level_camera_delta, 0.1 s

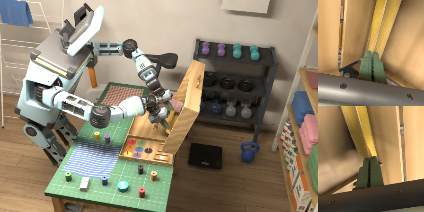R 101 1197 1496, 57 82 -8, 81 -57 -14, 2. L 130 1192 1676, 57 81 -9, -80 58 14, 2. Base. Camera 1280, 3 57 82, 100 -4 0

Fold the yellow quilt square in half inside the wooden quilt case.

R489510502500500500502 L489510502500500500502
